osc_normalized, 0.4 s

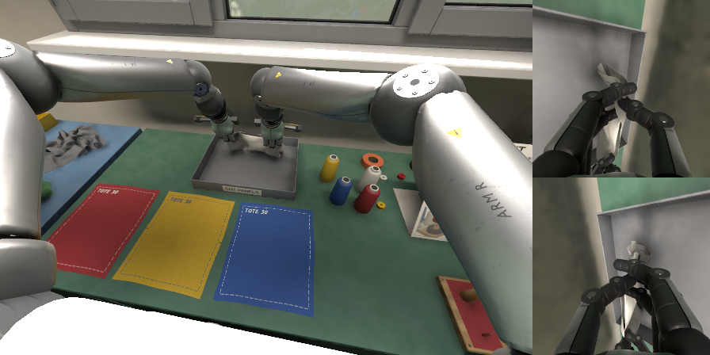R 737 82 919, 55 -1 -84, -84 0 -55, 0, tips 0 12 138, 23 -1 142, 0 24 147, -23 9 144. L 738 252 917, 55 1 -84, 84 1 55, 0, tips 0 4 140, 23 11 141, 0 -14 147, -23 -6 144. Base. Camera 134 15 1372, 65 11 -75, 16 -99 0

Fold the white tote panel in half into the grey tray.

[-0.120, -0.001, -0.113, 0.003, 0.047, 0.000, 1.00, 0.000, 0.000, 0.000, 0.000, 0.000, 0.000, 0.000, 0.000, 0.000, 0.000, 0.000, 0.000, -0.125, 0.002, -0.111, -0.009, 0.043, 0.001, 1.00, 0.000, 0.000, 0.000, 0.000, 0.000, 0.000, 0.000, 0.000, 0.000, 0.000, 0.000, 0.000, 0.000, 0.000, 0.000]
